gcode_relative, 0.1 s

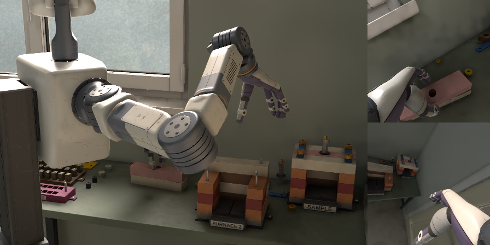R 420 -381 491, 0 0 -100, 100 0 0, 96, tips 15 -12 123, 21 106 124, 4 106 125, -13 107 122, -28 104 102. L 523 340 95, 14 -19 -97, -79 -61 0, 67, tips 15 -6 124, 24 -87 126, 6 -88 126, -10 -40 66, -21 -39 59. Base. Camera -459 -1431 896, 50 81 -30, 85 -53 0

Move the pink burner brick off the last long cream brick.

T2 G91 G1 X0.0 Y0.0 Z-5.9 A0.0 B0.0 C0.0 S66.4
